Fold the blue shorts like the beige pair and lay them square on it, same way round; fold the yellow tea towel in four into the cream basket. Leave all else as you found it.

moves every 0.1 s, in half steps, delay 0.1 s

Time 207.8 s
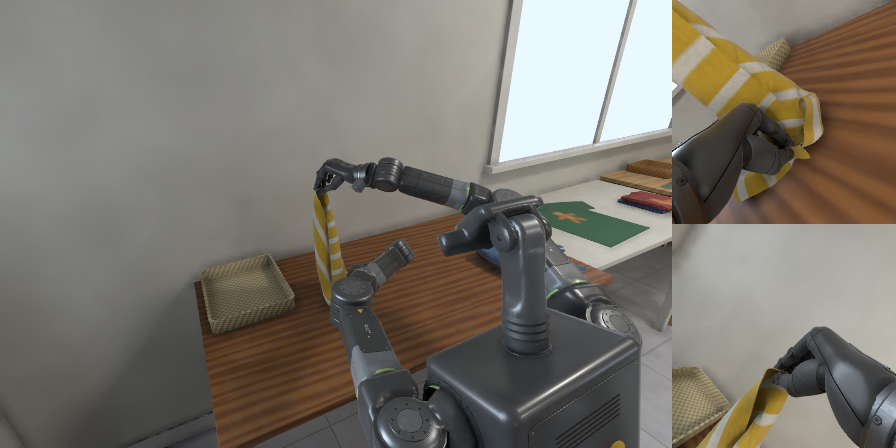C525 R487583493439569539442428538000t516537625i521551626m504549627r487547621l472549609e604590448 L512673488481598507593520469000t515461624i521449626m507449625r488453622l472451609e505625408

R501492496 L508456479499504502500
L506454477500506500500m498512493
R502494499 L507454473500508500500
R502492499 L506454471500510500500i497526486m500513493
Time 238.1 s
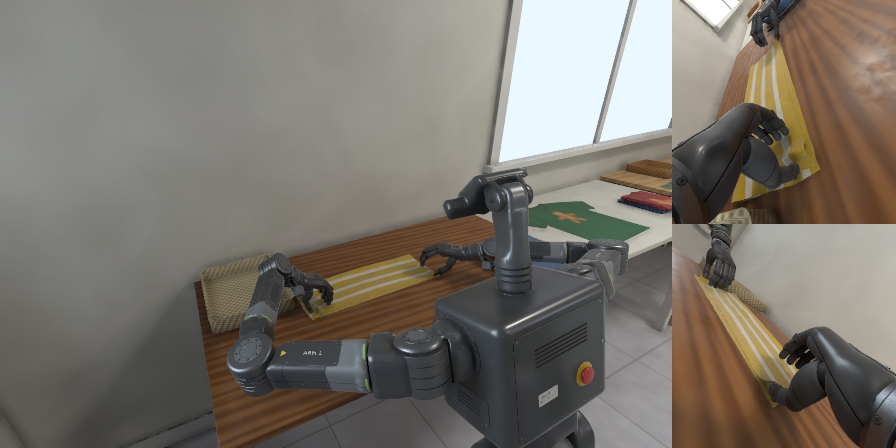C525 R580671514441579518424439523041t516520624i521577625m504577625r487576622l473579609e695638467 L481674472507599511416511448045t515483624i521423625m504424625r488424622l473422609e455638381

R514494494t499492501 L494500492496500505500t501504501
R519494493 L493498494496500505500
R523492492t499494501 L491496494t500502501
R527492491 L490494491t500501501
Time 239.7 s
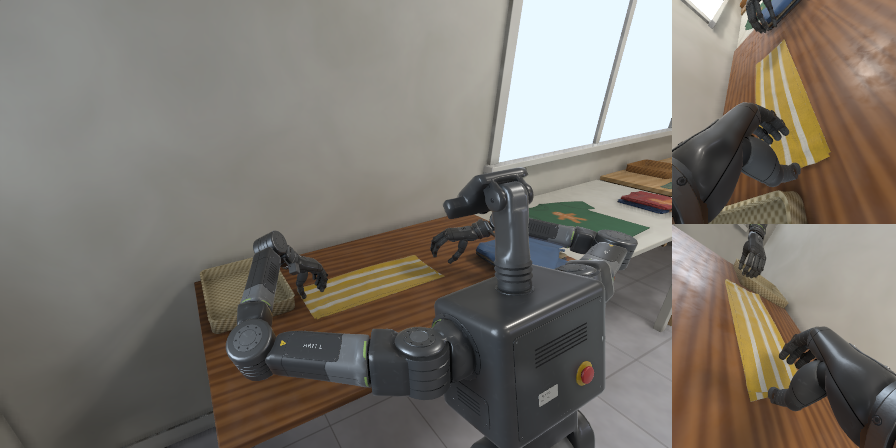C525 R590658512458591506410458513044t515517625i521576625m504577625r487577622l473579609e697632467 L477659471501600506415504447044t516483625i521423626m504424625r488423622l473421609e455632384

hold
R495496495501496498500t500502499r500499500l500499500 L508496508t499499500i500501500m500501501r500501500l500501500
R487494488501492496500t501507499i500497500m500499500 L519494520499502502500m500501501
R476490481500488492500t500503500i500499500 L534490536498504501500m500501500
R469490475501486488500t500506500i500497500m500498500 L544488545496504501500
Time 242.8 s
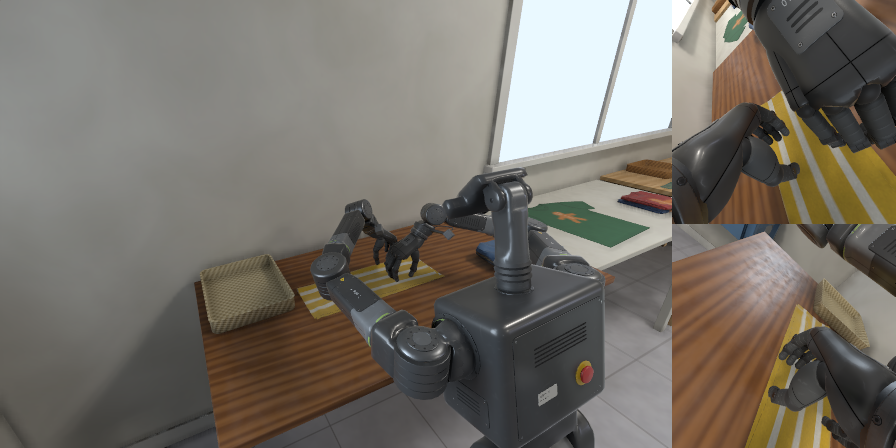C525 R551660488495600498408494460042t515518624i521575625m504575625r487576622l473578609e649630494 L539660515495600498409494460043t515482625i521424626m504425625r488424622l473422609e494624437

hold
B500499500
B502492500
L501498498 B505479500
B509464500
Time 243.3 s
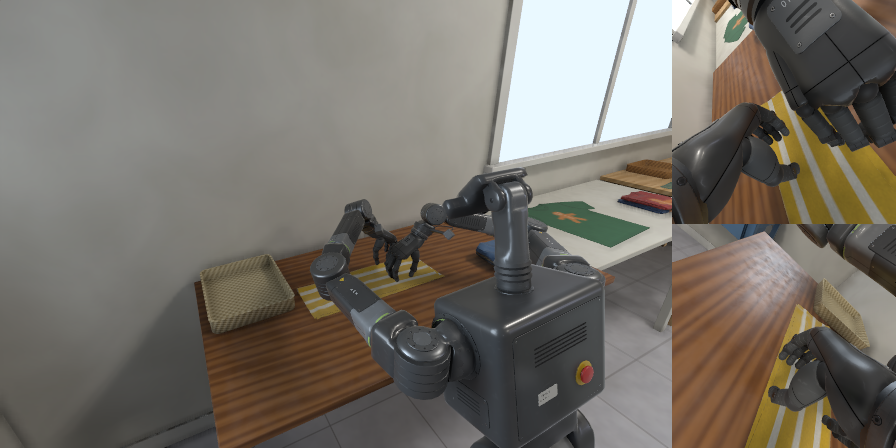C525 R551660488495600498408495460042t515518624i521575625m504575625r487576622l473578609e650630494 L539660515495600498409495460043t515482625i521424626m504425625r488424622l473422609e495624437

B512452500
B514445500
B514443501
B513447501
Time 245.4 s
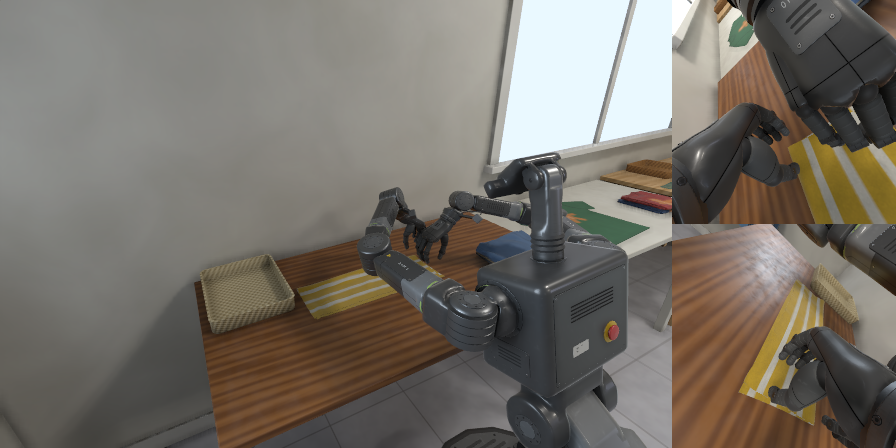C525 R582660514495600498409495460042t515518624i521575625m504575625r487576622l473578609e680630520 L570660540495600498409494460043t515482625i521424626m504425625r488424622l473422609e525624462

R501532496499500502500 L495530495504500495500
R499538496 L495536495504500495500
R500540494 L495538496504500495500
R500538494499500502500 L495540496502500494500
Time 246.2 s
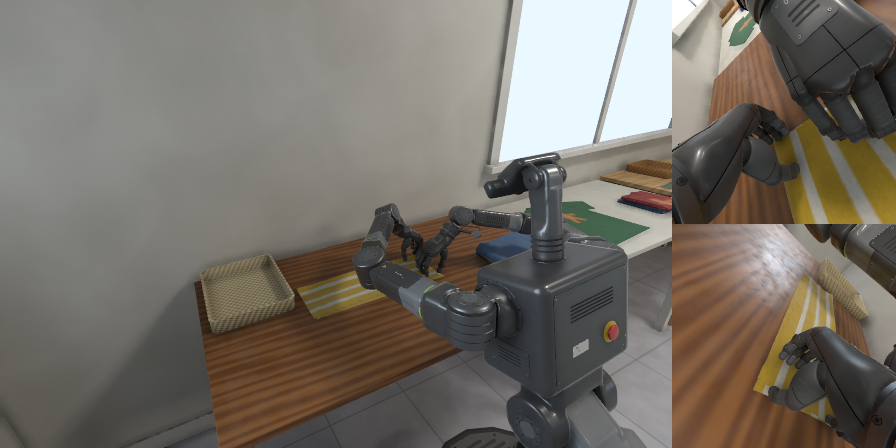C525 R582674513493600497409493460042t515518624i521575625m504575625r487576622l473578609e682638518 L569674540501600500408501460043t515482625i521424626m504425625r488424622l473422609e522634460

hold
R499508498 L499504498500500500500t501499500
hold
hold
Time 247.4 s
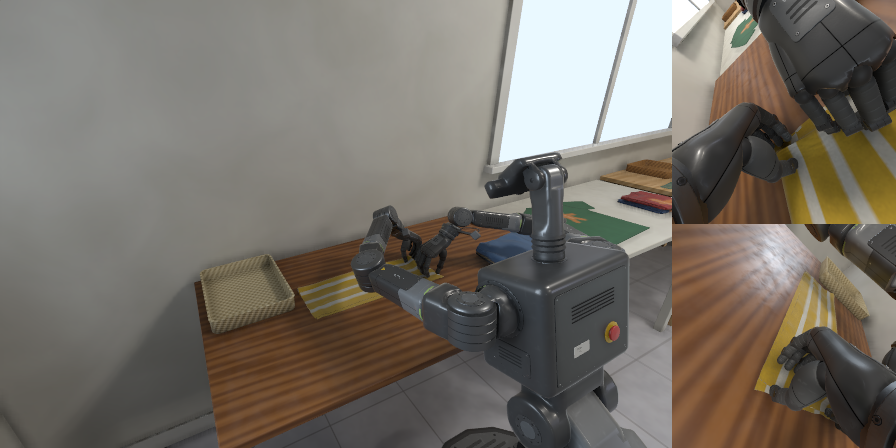C525 R581674512494600498408494460030t514521624i521567625m504565625r487565622l472568609e681638519 L568674540502600501409503460024t515475625i521435626m504435625r488435622l472433609e521636459

R497506495496500505500t501505500i500496500m500495500r500495500l500495500 L495504496t500494500i500507500m500505500r500505500l500505500
R497506495496500505500t501505500i500496500m500495500r500495500l500495500 L495504495501500498500t500495500i500505500m500505500r500505500l500505500
R497508495496500507500t501505500i500496500m500495500r500495500l500495500 L495504495501500496500t500495500i500506500m500505500r500505500l500505500
R497508497496500507500t501505500i500496500m500495500r500495500l500494500 Lt500493500i500507500m500505500r500505500l500505500
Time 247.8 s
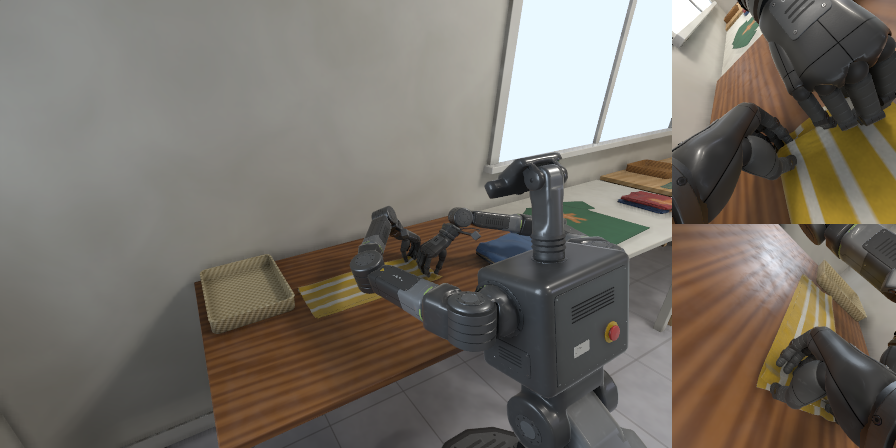C525 R581674512491600496409491460021t514524624i521562625m504558625r487559622l472561609e682639518 L568674539504600502409504460014t515470625i521442626m504441625r488441622l472439609e520636459

R497508497495500509500t500505500i500496500m500495500r500495500l500494500 L495506496501500496500i500507500m500505500r500505500l500505500
R499508498495498509500t500505500i500495500m500494500r500495500l500494500 L495506496501500496500t500497499i500509498m500506500r500505500l500505500
R499508496t500505500i500495500m500494499r500494500l500494500e509506496 L497506497501500496500m500506500r500505500l500506500
Rt501505500i500495500m500493499r500494500l501494500 Li499505498m500507499r500505500l501506500
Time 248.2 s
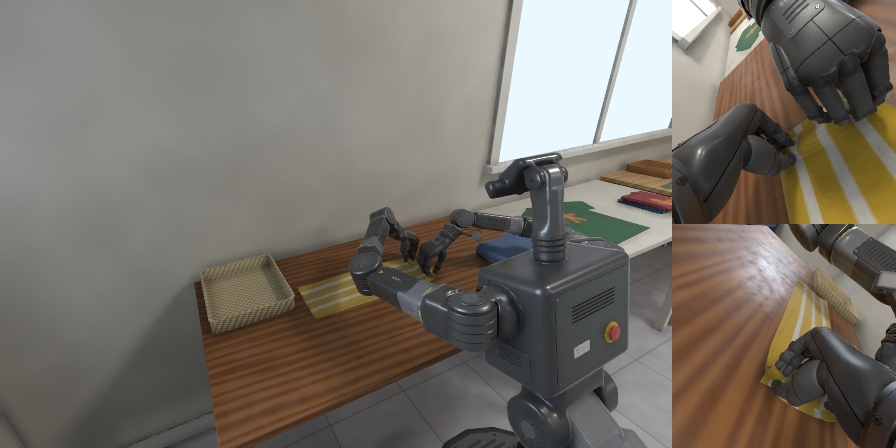C525 R580674512486599494410485460011t514529624i521556625m504554626r487552622l472554609e683641518 L567674539506600503409507460007t514469625i522447626m504447626r488447622l472446609e519637458

Rt501506500i500495500m500495499 Lt501495499m500502499r500505500
Rt501501500i500495500m500498499 Lt502478493i498511495m500504497
Rt501501500i500494499 Lt505463484i498519491m501508495
Rt501511498m501495498 L497506497t507453475i498524487m501510494
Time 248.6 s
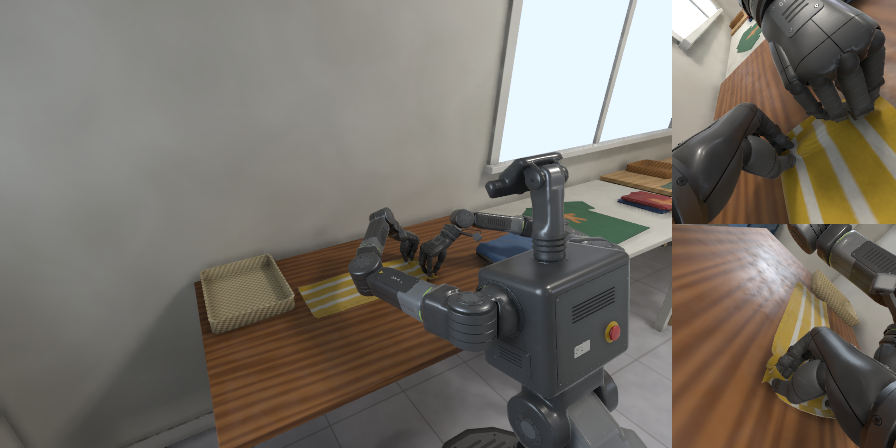C525 R580674512485599494410484460006t514530625i521551626m503552626r487547622l473549609e684640518 L567674539507600504409508460002t514468625i520452625m504450624r488452622l473451609e519637457

Rt503527490i499488494m501490495 Lt507457476
Rt506541480i498481489m502486493
Rt506541477i497478488m502485492 Lt506459476m501511494
Li497525486
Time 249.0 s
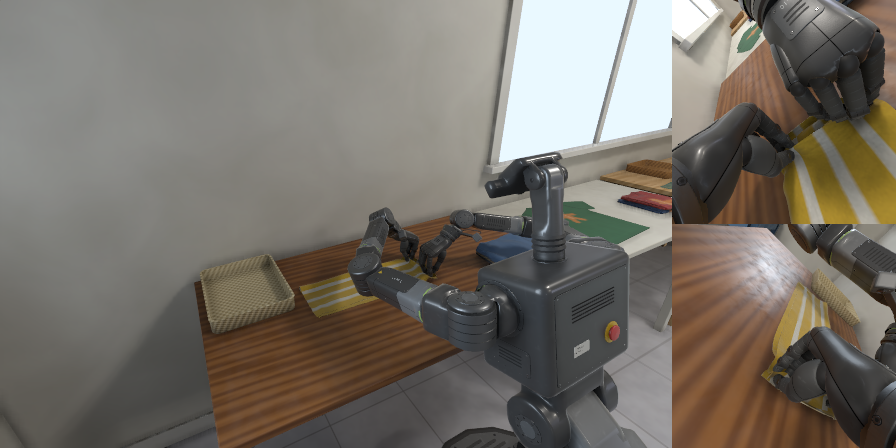C525 R580674512485599494410484460000t515537623i521550625m502549625r487547622l473548609e683640518 L567674539507600504409508460000t515463624i521451625m504451624r488453622l473451609e519637457

Lt507459476m502511495
Rt506540477i497475487m503485492
Lt507458476
R503502497498500499500 L501502498498500501500
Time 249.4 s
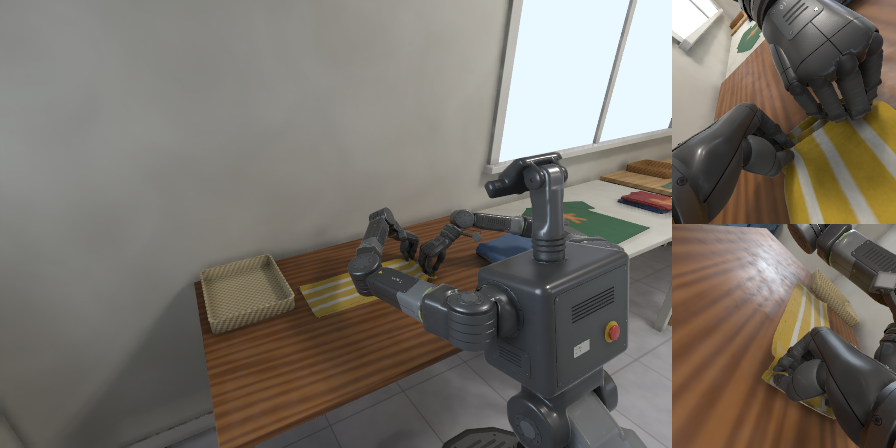C525 R580674512485599494410484460000t515537623i521550625m503550626r487547622l473548609e684640518 L567674539507600504409508460000t515463624i521451625m503452624r488453622l473451609e519637457

R505494497t506541477 L502496499497500503500
R509484498 L508488500496500507500m502511495
R511470499500500500500 L514478504495500509500
R514464502t506541476 L519470505495500511500
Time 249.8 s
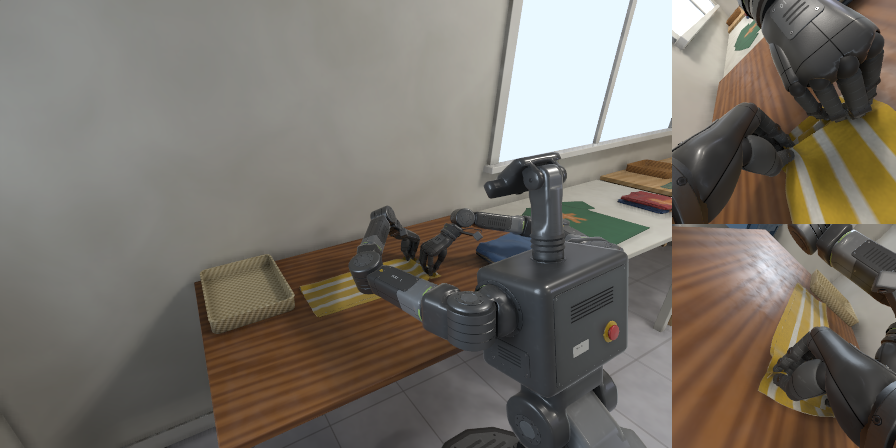C525 R581673512485599493410483460000t515537624i522550626m503550626r487547622l473548609e684640518 L568673539504600502409504460000t515462624i521451625m503452624r488453622l473451609e520636458

R517464505i496474486 L521466508497500510500e527462522
R521468506 L525466509498500508500
R525466509 L526466511498500506500
R526468509 L530466510496500505500
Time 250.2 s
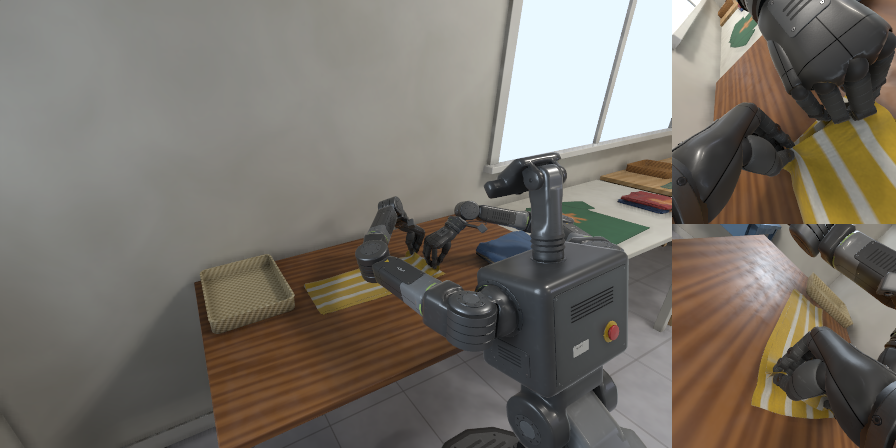C525 R584666514484599493410483460000t515537624i522550626m503550626r487547622l473548609e687638517 L572667541498600499409498460000t515462624i521451625m504452624r488453622l473451609e524629462

R528472510 L532468511498500506500
R528478510 L528472510498500506500
R523482506 L523480508499500504500
R514490504 L514486504
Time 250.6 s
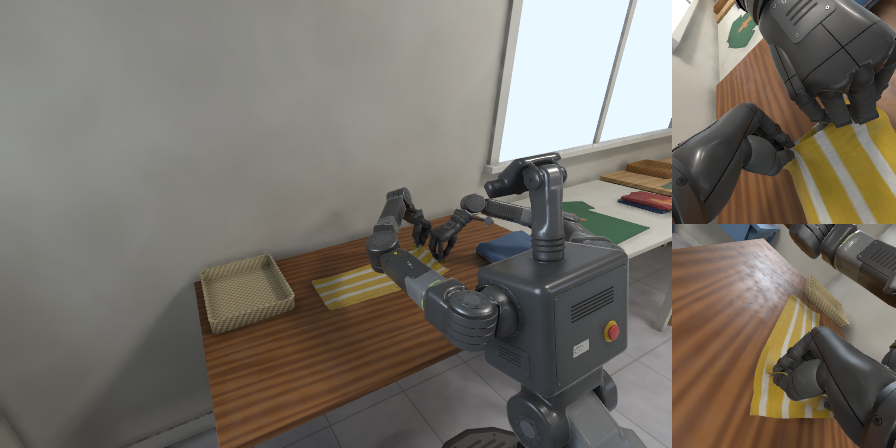C525 R590661516484599493410483460000t515537624i522550626m503550626r487547622l473548609e691636517 L578661544494600498409494460000t515462624i521451625m504452624r488453622l473451609e532624466

R504494499
hold
hold
hold
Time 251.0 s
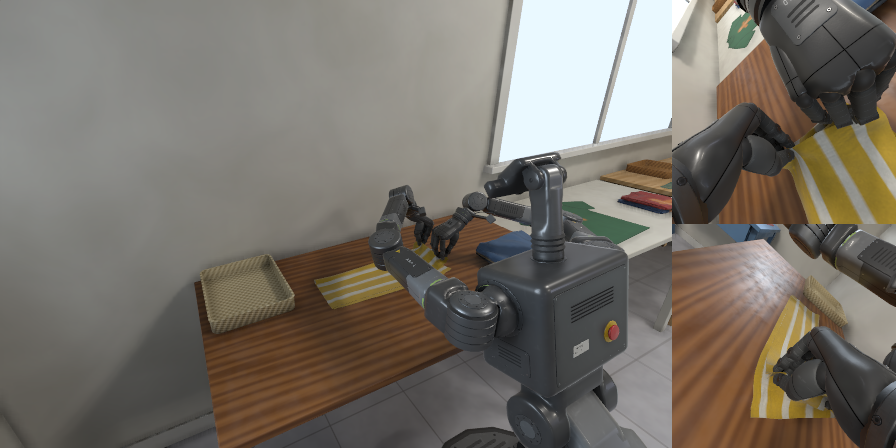C525 R591660517484599493410483460000t516537624i522550626m503550626r487547622l473548609e692635516 L579660544494600497409493460000t515462624i521451625m504452624r488453622l473451609e534623467

R504504499 L506506502
R510512501 L512514503501500498500
R517520505 L519526505501500496500
R519524505 L519530505504500495500
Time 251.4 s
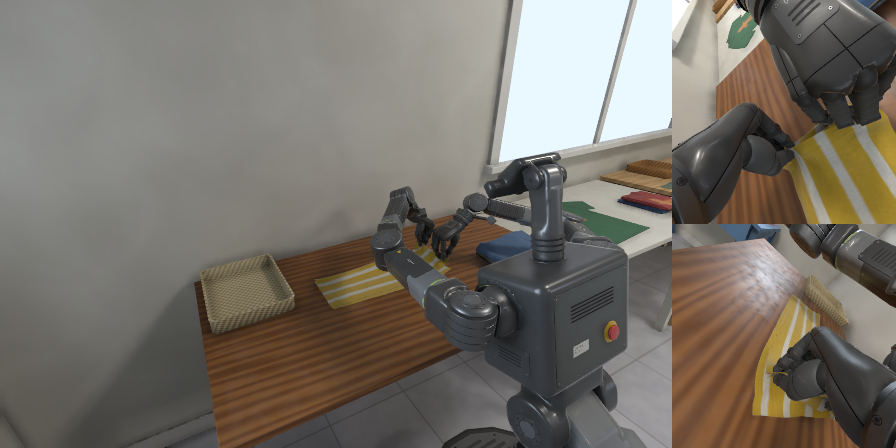C525 R592662517484599493410483460000t516537624i522550626m503550626r487547622l473548609e693636516 L581662545495600497409494460000t515462624i521451625m504452624r488453622l473451609e535624467

R519528505e521508491 L520530503504500493500
R518530503 L516530502505500491500
R518530503 L512528501505500489500
R514530502 L510526501505500489500
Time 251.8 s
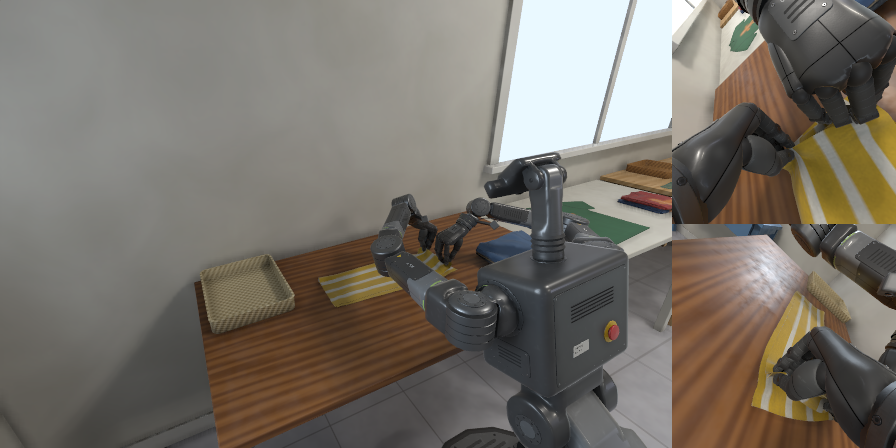C525 R596667519484599493410483460000t516537624i522550626m503550626r487547622l473548609e697637514 L585668546500600500408500460000t515462624i521451625m504452624r488453622l473451609e536629467

R510526501 L506520500505500489500
R508520500 L504516499504500493500
R505512497 L501508498
hold
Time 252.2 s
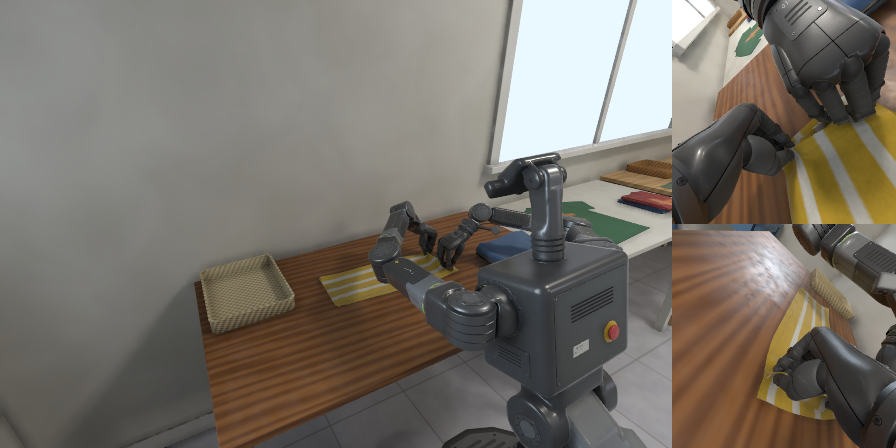C525 R598673519484599493410483460000t516537624i522550626m503550626r487547622l473548609e699640513 L586673547506600503409506460000t515462624i521451625m504452624r488453622l473451609e534634466

L499500498501500498500
L499500498
hold
R497498497 L499500498
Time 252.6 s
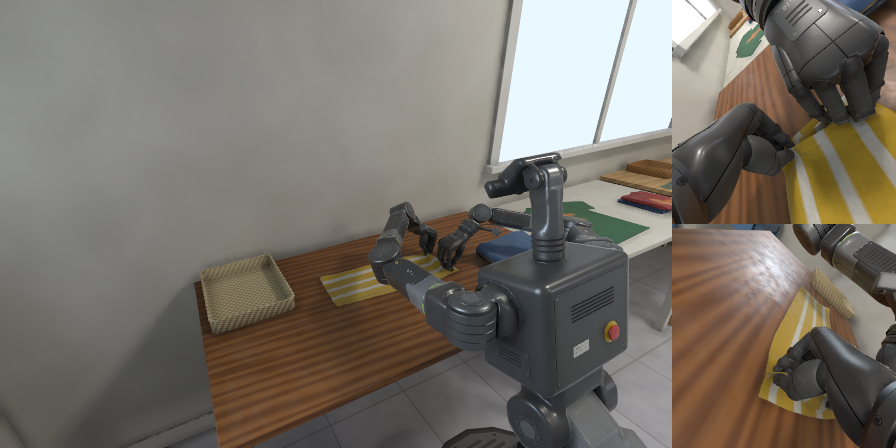C525 R598673519484599493410483460000t516537624i522550626m503550626r487547622l473548609e699640513 L586673547507600503409507460000t515462624i521451625m504452624r488453622l473451609e534635466

R493500494 L499502498
R489502493 L499504498499500502500
R486504492 L499506498
R486504492 L499508498
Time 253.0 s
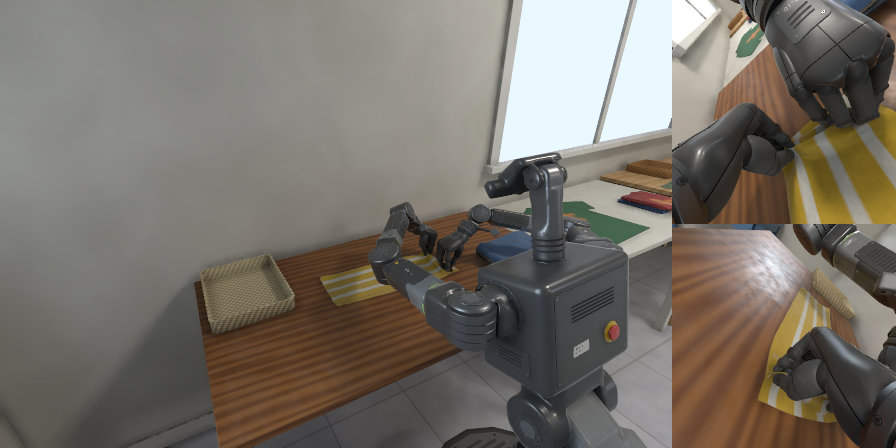C525 R597673519484599493410483460000t516537624i522550626m503550626r487547622l473548609e699640513 L586673547506600503409507460000t515462624i521451625m504452624r488453622l473451609e534635466

R488504492 L499508498499500502500
R489504493 L499508498
R493504494
hold
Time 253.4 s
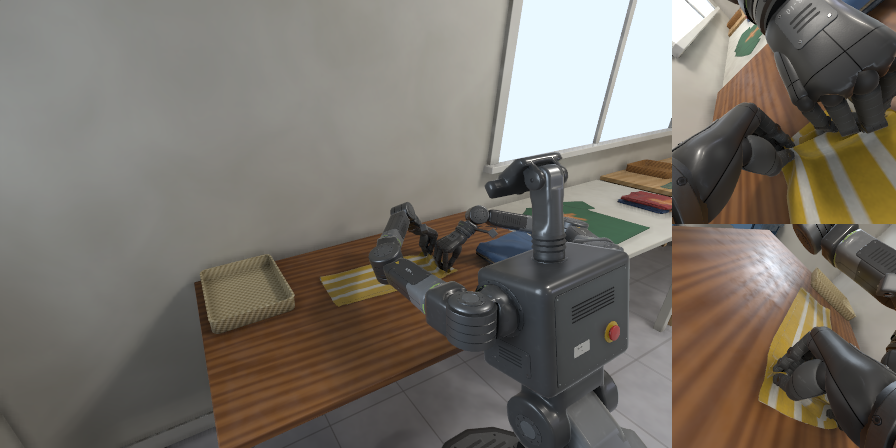C525 R595674518484599494410483460000t516537624i522550626m503549626r487547622l473548609e697641513 L586673547505600503409506460000t515462624i521451625m504452624r488454621l473451609e534635466

hold
R502504499502500494500t505540478i496475487m502486492l499501500 L502508501498500501500t506459477l499500500
R504502499503500490500t503527487i498487494m501497496r499509501l498507501 L504508501497500503500t504473487i498512494m501500498r498490502l497492502
R504502499503500488500t500498499i499512500m500513500r499521502l497520502 L506508502t501502499i500486502m500484501r498475503l497478502
R506502500503500490500t499476501i499529500m500529500r499528501l500532500 L506506502499500504500t500525501i501468501m500466502r498466501l500470500
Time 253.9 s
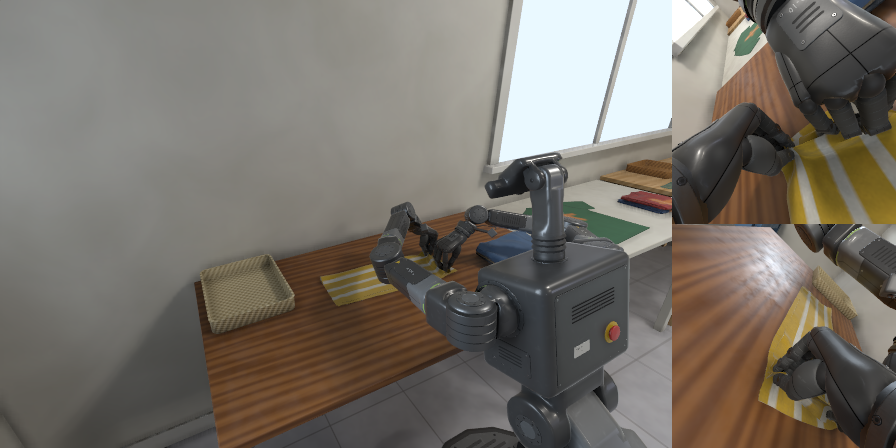C525 R595674518487599495409486460000t516537624i522550626m503550626r487549622l472551610e696640514 L587673547505600502409505460000t515462624i520450625m504452624r488452622l471449610e536634467

R505500497502500492500t499470501i500531499m501526500r501527499 L506500502t501531501i502470499m500470501r500478499e511486505
R506498500504500495500t500472501i499525499m501520499r502516498l502514498 L509500498i501472497m501476498r502491498l501489499e511486507
R508502500504500495500t500479499i499508499r501508499l501506499 L508500500499500502500i501484497m501487498r502495498l502493499e511486505
R508502502t501486499m500504500r500502500l501503499 L508500500t500506500i500496500m500497500r501496499e511490505
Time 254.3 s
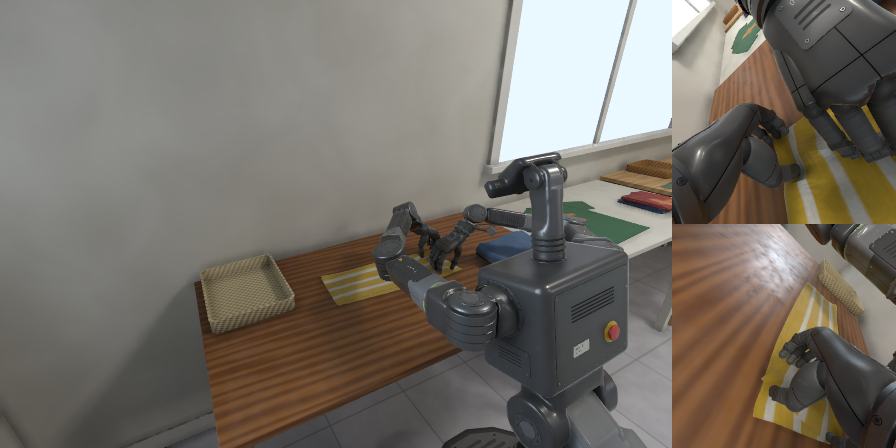C525 R596674518492600496409491460050t515516624i522582625m504579625r487581622l472582610e695639515 L588674548503600501409503460054t515487624i521418625m504418625r487421623l471420610e537632467

R508502502501500496500i500498500 L506498500499500502500i500504501m499503501l501497499e511488505
R508502502 L506498500m499505501e509490505
R506502502501500498500t500498500m500499500 L506498500t500491500i499504501m500499501r500502500l500502500e511492505
R506500502501500498500t500501501i500497500r500498500l500499500 L506498500t501481499i499506500m501500500l500502500e511492505
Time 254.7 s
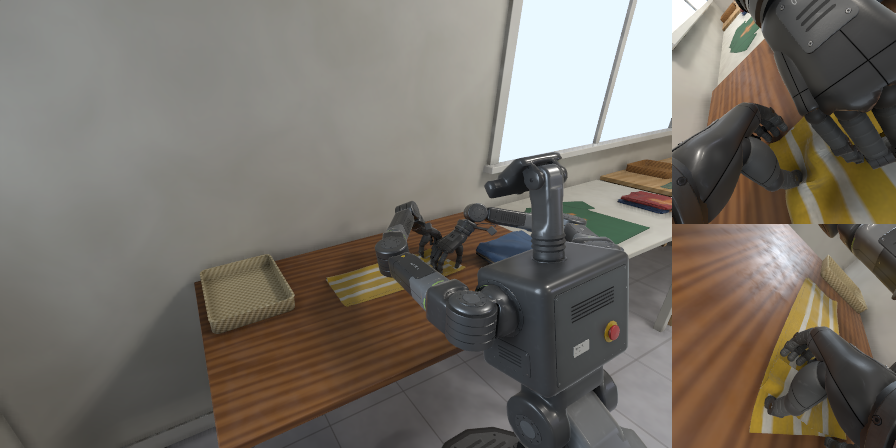C525 R598674519494600497409494460063t515504623i521583625m504583625r487583622l473585609e695638515 L590674548502600501409502460062t515493624i521416625m504416625r488417622l472415609e539630468

R508500502t501518501i500490500m500495500r500494500l500495500 L506498500t500497500i500502500m500501500r500501500l500501500e509494505
R508500502t502532497i500484499m500492499l500495500 L506500500500500500500t501494500i500507500m500507500r500506500l500505500
R508502502501500498500t500501500i500504500m500501500r500502500l500502500 L506500500t501492499i500509500m500508500r500507500l500507500
R506500502t499492500i500508500m500503500r500504500l500503500 L506498502t501493500i500506500r500506500
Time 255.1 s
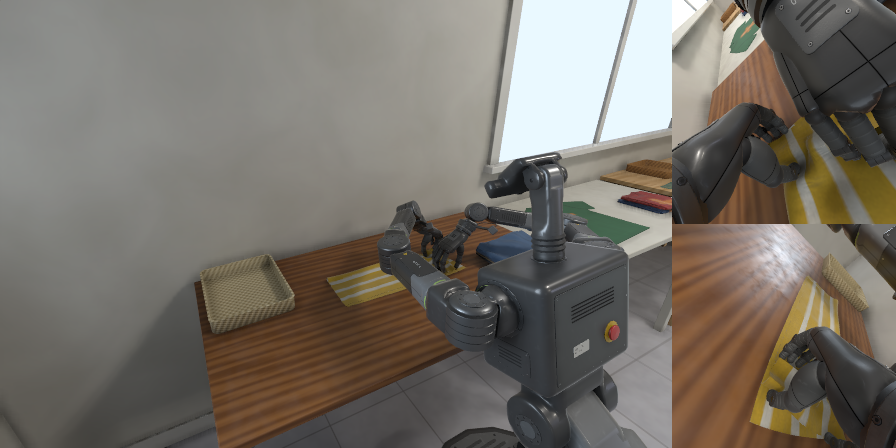C525 R599674519495600498409495460040t516520624i521573625m504578625r487578622l472580609e696638514 L591674549502600501409502460048t515483624i521421625m504418625r488420622l472418609e540629469

R506498502t499485501i500510500m500505500r500504500l500504500 L506498500i500504500m500504500r500506500l500506500
R506500502t499490500m500502500 L506498500500500500500i500503500m500504500r500506500l500506500
Rt499492500 Lt499500500r500505500l500505500
Lm500503500r500504500l500504500
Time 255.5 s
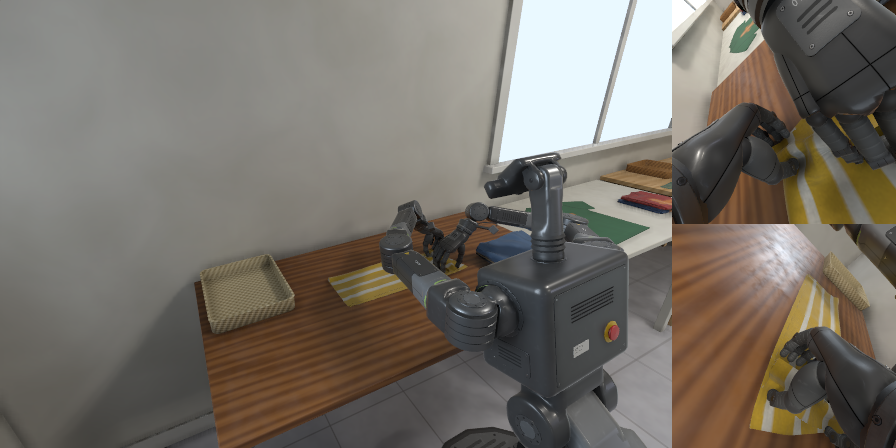C525 R600674520496600498409496460054t515513624i521582625m504582625r487582622l472585609e697638514 L592674549501600501409502460035t516477624i521429625m504425625r488429622l472427609e542628469

R501500498 Li500501500r500503500l500503500
Rt500497501i500500501 Lm500502500
Lt500501500r500502500l500502500
Rt501499501
hold
